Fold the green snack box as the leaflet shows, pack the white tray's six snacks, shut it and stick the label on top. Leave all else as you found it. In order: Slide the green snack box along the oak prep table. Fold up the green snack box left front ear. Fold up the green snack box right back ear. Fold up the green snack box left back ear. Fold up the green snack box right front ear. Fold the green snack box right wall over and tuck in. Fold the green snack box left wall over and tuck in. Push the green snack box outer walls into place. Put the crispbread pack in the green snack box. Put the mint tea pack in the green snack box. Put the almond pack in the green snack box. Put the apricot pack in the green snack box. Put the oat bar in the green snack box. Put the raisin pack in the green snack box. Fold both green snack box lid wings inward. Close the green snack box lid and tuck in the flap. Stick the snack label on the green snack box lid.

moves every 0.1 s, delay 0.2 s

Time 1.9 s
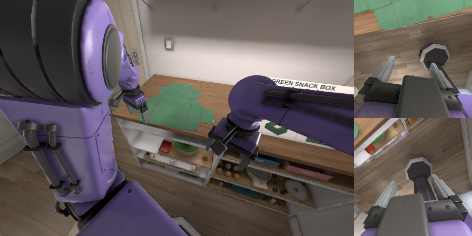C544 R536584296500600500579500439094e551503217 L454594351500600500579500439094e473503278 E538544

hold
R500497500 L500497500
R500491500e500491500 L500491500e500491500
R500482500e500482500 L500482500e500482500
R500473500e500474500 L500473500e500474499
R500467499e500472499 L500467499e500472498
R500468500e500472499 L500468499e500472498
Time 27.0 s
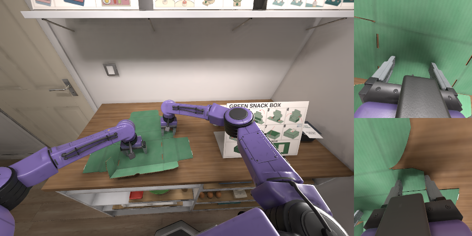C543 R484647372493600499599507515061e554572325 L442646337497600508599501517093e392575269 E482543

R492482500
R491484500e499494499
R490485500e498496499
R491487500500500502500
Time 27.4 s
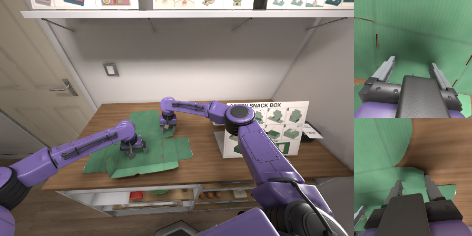C543 R483641372492600499599508515061e554568325 L442646337497600508599501517093e392574269 E482543

R500490501499500505500
R510495502498500510500
R516507504497500515500
R516518504497500519500
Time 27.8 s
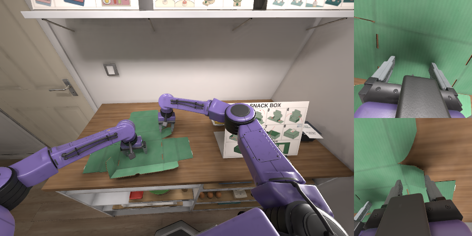C543 R482637372491600499598509515060e554568325 L442646337498600508599501517093e392575269 E482543

R510524503497500519500
R503522502498500516500
R495514501498500511500e511517498
R488504499e499508500
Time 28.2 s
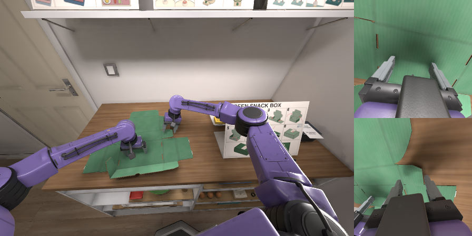C543 R486640372473596496595527514060e566572325 L442646337498600508599501517093e392575269 E482543

R485491499e493500501
R482479498500500500500e490490502
R475471497501500497500e481487503
R467469496501500495500e471484503
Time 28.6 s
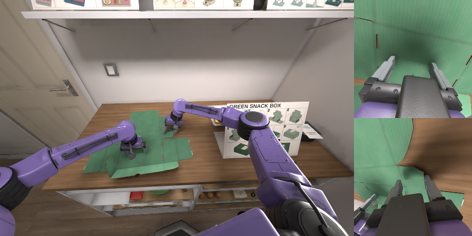C543 R484643372465593494592536514061e568576324 L442647337498600508599501517093e392575269 E482543

R458475496501500493500
R452485495501500494500
R450498494500500495500
R453509494
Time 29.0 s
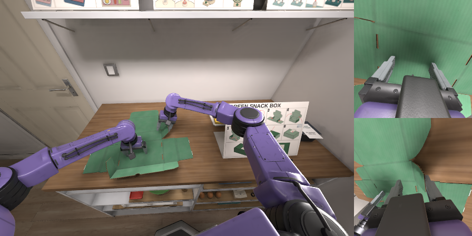C543 R475634371469595495594532514060e560571325 L442647337498600508599501517093e392575269 E482543

R460519495
R467526496e467517494 Le503502501
R477528498
R487524500501500500500
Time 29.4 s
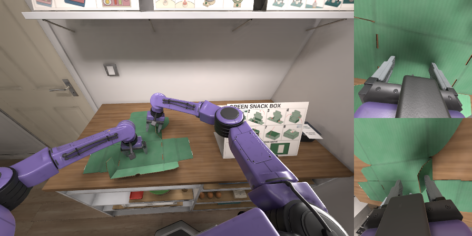C543 R460635368473596495595527514060e543571324 L442647337498600508599501517093e393575269 E482543

R503503505501500496500
R519482510502500491500
R536475516502501486500
R547485518503501484470e511485503
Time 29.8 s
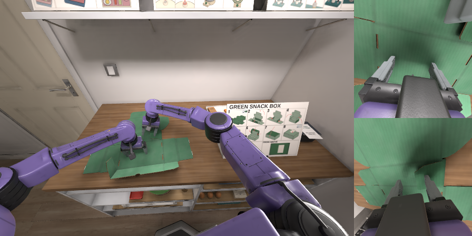C543 R455642368474596496595526515060e536575322 L442647337498600508599501517093e393575269 E482543

R548502518502500483500e506495502
R541514516502500484500e500503501
R527515511501500488500
hold
